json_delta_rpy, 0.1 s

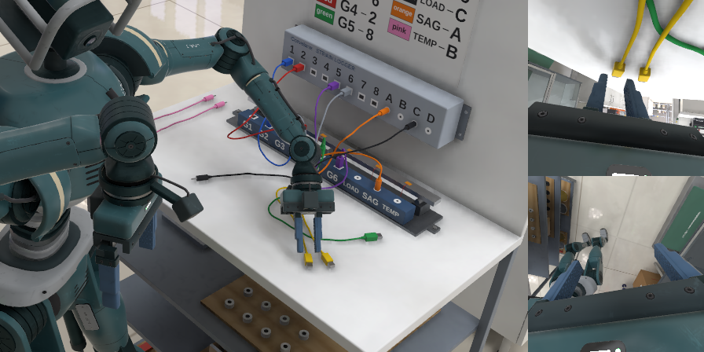R 312 -366 412, 0 0 -100, 0 -100 0, 110. L 474 218 35, 26 -66 -70, 94 35 1, 27. Base. Camera 611 -1077 1090, -16 81 -56, 97 25 8

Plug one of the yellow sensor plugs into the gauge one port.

{"left": {"position": {"x": 0.6, "y": 0.5, "z": -4.8}, "grip": 0.23}}
